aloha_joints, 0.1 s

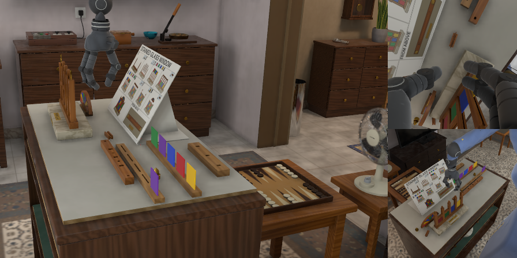R joints 121 35 -120 120 -68 17 -32, 656 -162 201, -2 0 -100, -92 -39 2, 36, tips 0 -30 177, 15 29 178, -15 29 178. Torso joints 686. Base. Camera 349 -1748 610, 36 87 -34, 93 -37 4
[2.104, 0.609, -2.099, 2.088, -1.189, 0.293, -0.555, 0.24, 0.000, -0.030, 0.177, 0.015, 0.029, 0.178, -0.015, 0.029, 0.178, 0.686, 0.000, 0.000, 0.000]

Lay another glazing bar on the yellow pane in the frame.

[2.048, 0.638, -2.139, 2.070, -1.169, 0.217, -0.642, 0.24, 0.000, -0.029, 0.177, 0.015, 0.028, 0.178, -0.015, 0.028, 0.178, 0.686, 0.000, 0.000, 0.000]
